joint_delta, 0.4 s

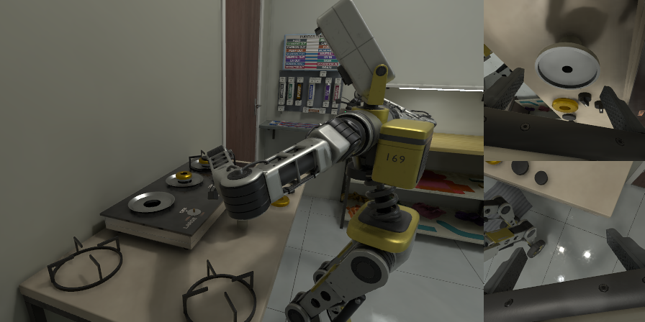R joints 115 115 -93 121 -69 93 -43, 275 -413 235, 28 38 -88, 81 -59 0, 110. L joints 34 76 -44 120 -80 74 -64, 328 247 89, -8 -46 -89, 99 -16 0, 105. Torso joints 401. Base. Camera -187 874 517, 61 -73 -32, -77 -64 2

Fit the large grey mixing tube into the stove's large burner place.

R500500500500500500500501 L480490486486478478487500 B500500500
